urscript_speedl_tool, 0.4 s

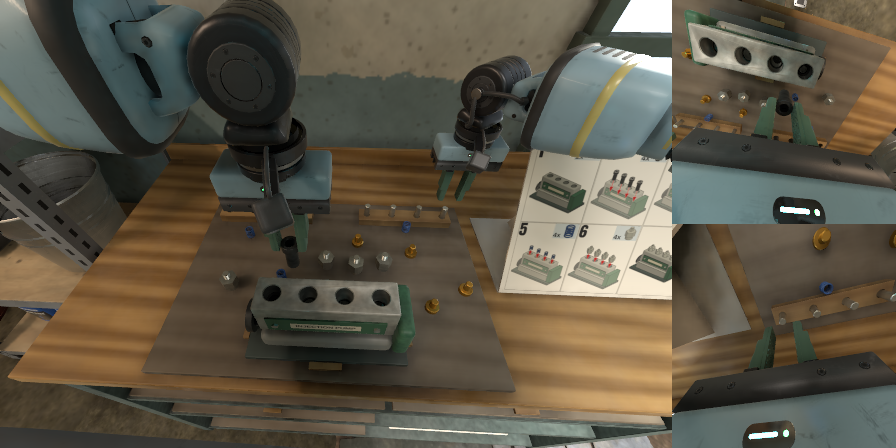R 231 374 419, 0 100 0, -100 0 5, 26. L -60 279 222, 0 100 0, -100 0 4, 23. Base. Head 3 48. Camera 473, 0 74 67, 100 0 0

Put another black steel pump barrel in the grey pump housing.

speedl(in_tool([0.000, 0.000, 0.000, 0.00, 0.00, 0.00]), a=5) # right
rq_move(195) # right
speedl(in_tool([0.085, -0.050, 0.015, 0.00, 0.00, 0.00]), a=5) # left
rq_move(255) # left
set_base([0.000, 0.000, 0.000])
set_head([0.00, 0.00])
